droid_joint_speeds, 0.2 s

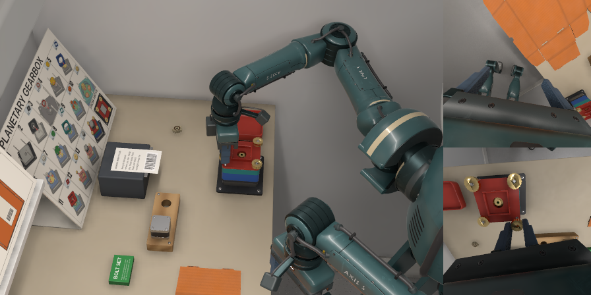R joints 74 111 -74 113 -84 89 -150, 262 -531 113, 0 0 -100, 45 89 0, 23. L joints 113 1 -88 79 112 -96 79, 410 -73 247, 0 0 -100, 0 -100 0, 110. Torso joints 318. Base. Camera 877 372 1268, -39 -58 -72, -84 54 2

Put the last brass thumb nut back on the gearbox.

[-0.01, 0.02, 0.01, 0.02, 0.02, 0.00, -0.27, 0.88, 0.00, 0.00, 0.00, 0.00, 0.00, 0.00, 0.00, 0.00, 0.000, 0.000, 0.000, 0.00]
